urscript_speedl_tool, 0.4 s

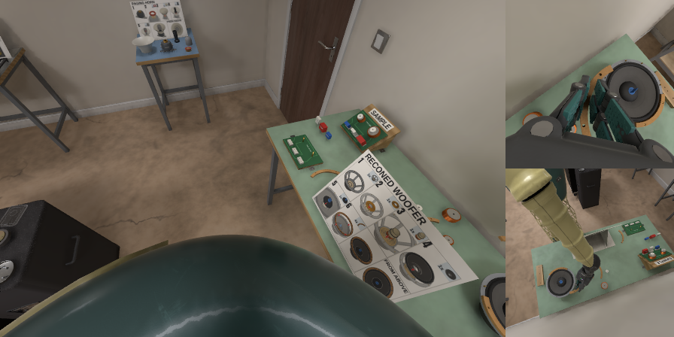R 810 597 185, 42 85 -33, -61 -1 -79, 12. Base. Camera 807, 0 80 60, 100 0 0

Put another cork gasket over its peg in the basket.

speedl(in_tool([0.118, 0.095, 0.104, -0.37, 0.01, 0.61]), a=5)
rq_move(239)
set_base([0.000, 0.000, 0.000])
